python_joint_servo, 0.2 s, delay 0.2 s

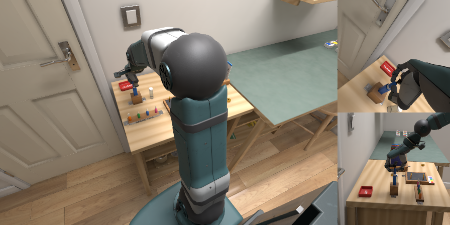R joints 7 13 107 23 0, 609 -47 930, 0 0 -100, 99 -12 0, 0, tips 13 36 107, 23 57 109, 7 44 72. Torso joints 474. Camera 6 132 1424, 56 -35 -75, -53 -85 0
arm.servo_j([0.114, 0.220, 1.870, 0.405, 0.003])
arm.gripper.move(0.000)
arm.move_thumb(0.013, 0.036, 0.107)
arm.move_index(0.023, 0.057, 0.109)
arm.move_middle(0.007, 0.044, 0.072)
torso.move(0.474)

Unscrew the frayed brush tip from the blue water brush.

arm.servo_j([0.113, 0.221, 1.870, 0.408, 0.002])
arm.gripper.move(0.003)
arm.move_thumb(0.010, 0.033, 0.106)
arm.move_index(0.026, 0.060, 0.108)
